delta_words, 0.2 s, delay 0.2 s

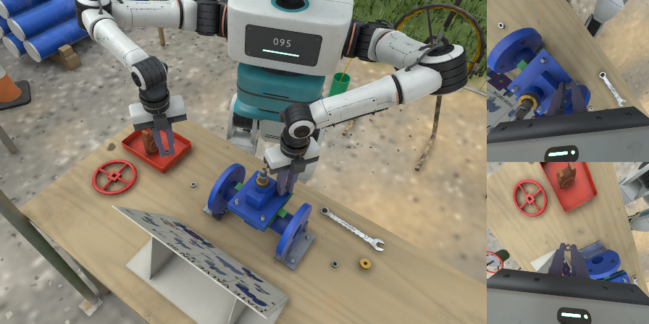R -193 745 638, 0 100 0, 95 0 32, 16. L 135 795 551, 0 100 0, 93 0 36, 16. Base. Camera 962, 2 78 63, 100 -3 0

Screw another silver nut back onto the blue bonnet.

R right 0 close 16 L away 1 cw 54 close 16 B500500500
